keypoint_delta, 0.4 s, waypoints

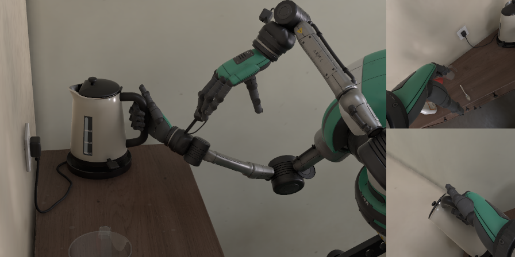R -153 713 1507, -93 -28 -23, -19 -17 97, 0, tips 65 96 79, 20 39 70, 5 38 67, -10 34 61, -24 34 59. L 100 538 1159, 0 100 0, 98 0 20, 96, tips 15 12 123, 21 -106 124, 4 -106 125, -13 -107 122, -28 -104 102. Camera 893, 2 45 89, 100 -4 0

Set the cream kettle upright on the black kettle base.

R502512500500500500500500500t499500500i499500491m500507500r500503496l500502496 L503499499498500500498500500
